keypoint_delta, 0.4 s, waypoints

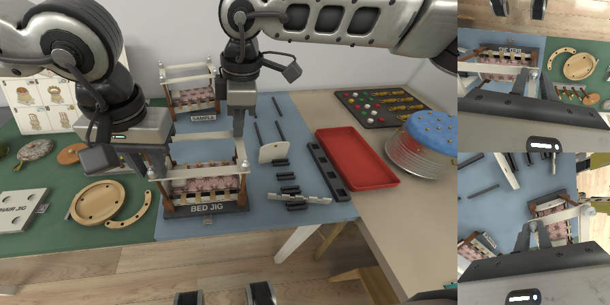R 20 267 309, 0 100 0, 1 0 -100, 17. L -139 268 192, 0 100 0, -100 0 4, 27. Base. Head -6 49. Camera 444, 0 75 66, 100 0 0

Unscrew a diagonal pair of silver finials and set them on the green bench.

R500501500499499484500499517 L500500499526501499473501503 B500500500
